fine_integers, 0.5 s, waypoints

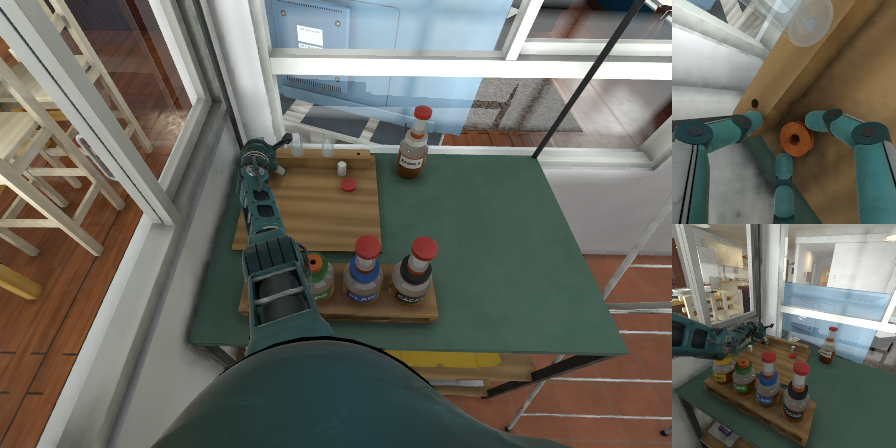R 795 98 48, 62 -2 -79, -79 2 -62, 50, tips 0 -33 152, 29 16 152, -29 17 152. Base. Head -8 55. Camera 102 -10 714, 57 -8 -82, -14 -99 0
79544,9802,4831,-18228,18618,-6438,4986,0,-3317,15231,2857,1650,15223,-2903,1676,15227,0,0,0,-1401,9609

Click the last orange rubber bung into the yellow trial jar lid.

79747,9905,4621,-18196,18607,-6429,4874,0,-3121,15230,2708,1569,15225,-2752,1587,15224,0,0,3,-1372,9612
